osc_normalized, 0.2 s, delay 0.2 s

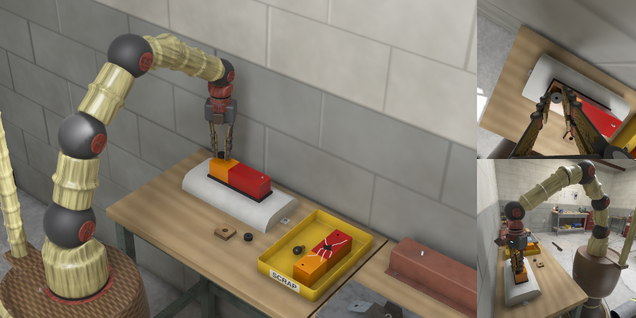R 648 127 134, 0 1 -100, 61 -79 0, 24. Camera -635 -1319 1460, 56 60 -57, 73 -68 0

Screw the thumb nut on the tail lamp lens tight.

[0.000, 0.000, 0.000, 0.000, 0.000, 0.000, 0.46]
